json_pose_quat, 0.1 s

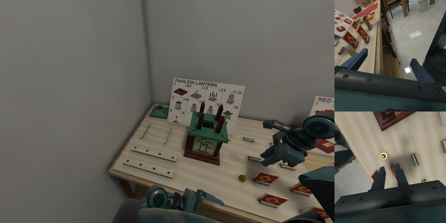R 262 -449 160, 16 15 -98, 71 -70 1, 26. L 163 -194 58, -44 -81 -39, -60 58 -55, 110. Base. Camera 113 -22 590, 76 -20 -62, -26 -97 0
{"right": {"position": [0.262, -0.449, 0.160], "rotation": [0.040, -0.918, -0.382, -0.102], "gripper": 0.026}, "left": {"position": [0.163, -0.194, 0.058], "rotation": [0.362, 0.183, -0.813, 0.418], "gripper": 0.110}, "base": [0.000, 0.000, 0.000]}

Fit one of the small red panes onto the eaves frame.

{"right": {"position": [0.242, -0.469, 0.134], "rotation": [0.047, -0.885, -0.453, -0.092]}, "left": {"position": [0.163, -0.195, 0.058]}}
